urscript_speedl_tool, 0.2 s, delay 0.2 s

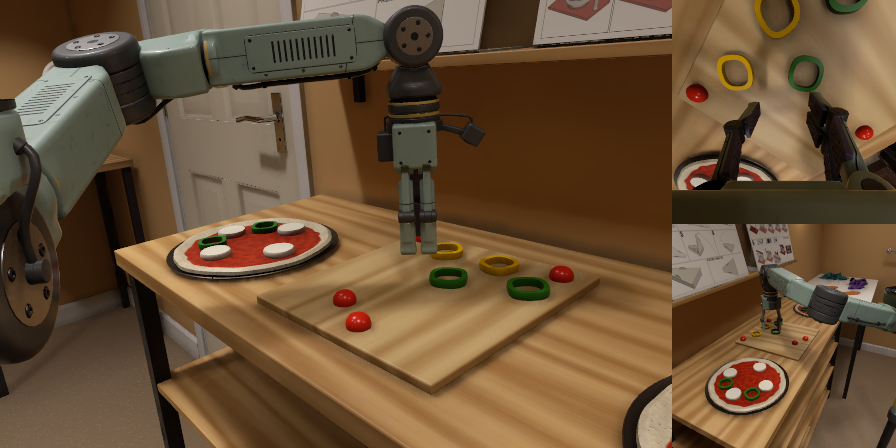R 90 230 687, 0 100 0, -15 0 -99, 61. Base. Camera 300, -2 29 96, 100 8 0

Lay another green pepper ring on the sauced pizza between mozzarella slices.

speedl(in_tool([0.039, 0.029, 0.005, 0.00, 0.00, 0.00]), a=5)
rq_move(126)
set_base([0.000, 0.000, 0.00])
